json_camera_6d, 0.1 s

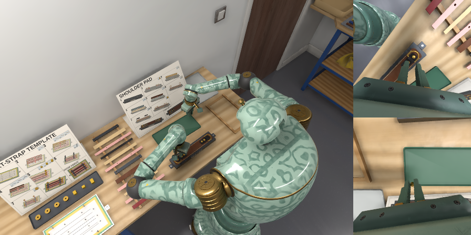R 80 -23 1462, 2 55 84, -67 63 -40, 11. L 9 191 1284, 3 56 83, -92 -30 24, 18. Base. Camera 1277, -3 -55 -84
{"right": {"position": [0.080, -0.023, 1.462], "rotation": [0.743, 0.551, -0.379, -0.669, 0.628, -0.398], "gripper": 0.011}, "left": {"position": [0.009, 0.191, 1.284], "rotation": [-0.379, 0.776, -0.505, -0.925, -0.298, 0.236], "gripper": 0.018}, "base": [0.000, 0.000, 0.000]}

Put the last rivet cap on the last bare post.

{"right": {"position": [0.101, -0.005, 1.439], "rotation": [0.899, 0.352, -0.262, -0.438, 0.756, -0.487], "gripper": 0.001}, "left": {"position": [0.010, 0.191, 1.284], "rotation": [-0.379, 0.776, -0.505, -0.925, -0.298, 0.235], "gripper": 0.018}, "base": [0.000, 0.000, 0.000]}
